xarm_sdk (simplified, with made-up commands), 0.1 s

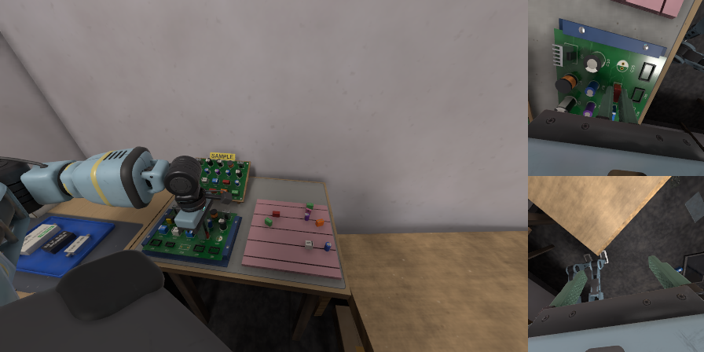R 341 -363 218, 0 0 -100, 0 -100 0, 110. L 373 367 34, 1 0 -100, -91 -41 0, 11. Base. Head 32 36. Camera 195 46 474, 69 43 -59, 53 -85 0
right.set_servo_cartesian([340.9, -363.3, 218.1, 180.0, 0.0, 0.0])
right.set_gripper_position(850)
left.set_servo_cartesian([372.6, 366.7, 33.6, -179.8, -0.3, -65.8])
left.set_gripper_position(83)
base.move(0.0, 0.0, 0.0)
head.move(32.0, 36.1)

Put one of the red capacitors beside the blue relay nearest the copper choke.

right.set_servo_cartesian([341.0, -363.1, 218.4, 180.0, 0.0, 0.0])
left.set_servo_cartesian([372.7, 366.7, 33.4, -180.0, -0.3, -65.8])
left.set_gripper_position(160)
base.move(-0.2, -0.1, 0.0)
head.move(31.9, 36.1)
